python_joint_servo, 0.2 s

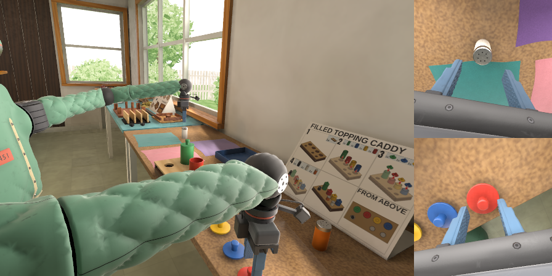R joints 104 54 -106 91 -82 85 -144, 847 -394 833, 0 0 -100, 0 -100 0, 45. L joints 99 75 -89 86 92 -100 11, 738 698 909, 0 0 -100, 0 -100 0, 65. Torso joints 455. Base. Camera 676 -787 1235, 14 95 -29, 99 -13 5
right.servo_j([1.816, 0.934, -1.843, 1.583, -1.431, 1.491, -2.518])
right.gripper.move(0.045)
left.servo_j([1.734, 1.316, -1.548, 1.509, 1.600, -1.745, 0.194])
left.gripper.move(0.065)
torso.move(0.455)
base.move(0.000, 0.000, 0.000)

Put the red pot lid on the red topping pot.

right.servo_j([1.800, 0.935, -1.844, 1.586, -1.441, 1.475, -2.516])
